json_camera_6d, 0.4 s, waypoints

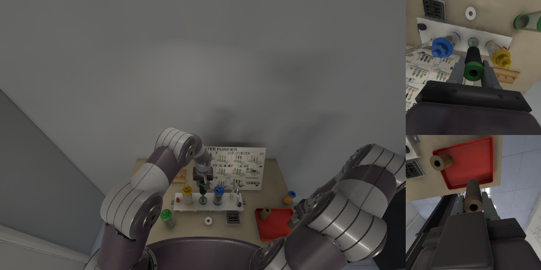R 443 388 725, 0 71 70, 100 1 0, 39. L 1 256 828, 0 72 70, -100 0 0, 38. Base. Camera 1011, 0 -71 -70
{"right": {"position": [0.443, 0.388, 0.725], "rotation": [0.005, -0.700, 0.714, 1.000, 0.005, -0.002], "gripper": 0.039}, "left": {"position": [0.001, 0.256, 0.828], "rotation": [-0.002, 0.695, -0.719, -1.000, -0.001, 0.002], "gripper": 0.038}, "base": [0.000, 0.000, 0.000]}

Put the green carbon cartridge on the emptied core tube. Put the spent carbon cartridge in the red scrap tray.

{"right": {"position": [0.444, 0.440, 0.778], "rotation": [0.005, -0.700, 0.714, 1.000, 0.005, -0.002], "gripper": 0.001}, "left": {"position": [0.001, 0.306, 0.879], "rotation": [-0.002, 0.696, -0.718, -1.000, -0.001, 0.002], "gripper": 0.028}, "base": [0.000, 0.000, 0.000]}
